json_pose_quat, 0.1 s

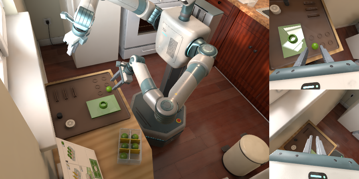R 707 -120 364, 18 -39 -90, -90 -44 1, 17. L 501 -30 91, 35 -35 -87, -32 -92 24, 53. Base. Camera 946 699 1041, -43 -50 -75, -83 55 11
{"right": {"position": [0.707, -0.120, 0.364], "rotation": [0.120, 0.828, -0.515, 0.185], "gripper": 0.017}, "left": {"position": [0.501, -0.030, 0.091], "rotation": [0.153, 0.957, -0.133, 0.207], "gripper": 0.053}, "base": [0.000, 0.000, 0.000]}

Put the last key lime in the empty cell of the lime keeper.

{"left": {"position": [0.500, -0.035, 0.091], "rotation": [0.157, 0.956, -0.135, 0.208]}}
